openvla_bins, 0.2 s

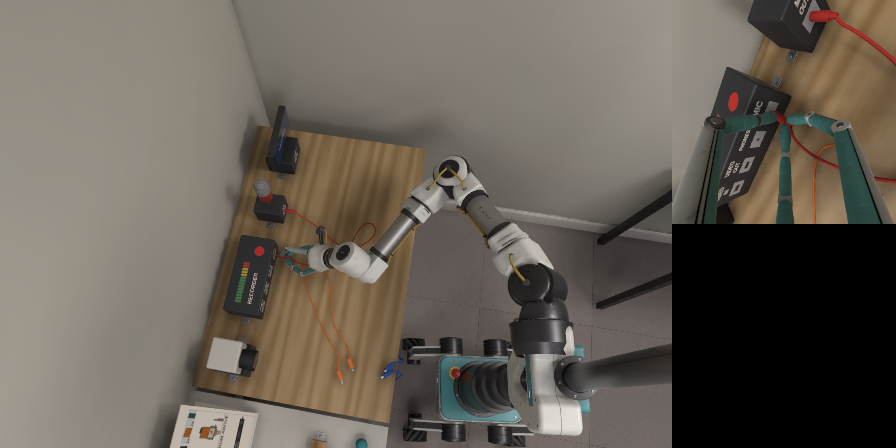R -152 101 1632, -67 2 74, 68 43 60, 12, tips 0 -18 200, 9 6 200, -6 6 200. Camera 1619, -4 -32 -95

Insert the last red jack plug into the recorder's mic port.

126 128 127 128 128 128 0 128 128 128 128 128 128 128 128 128
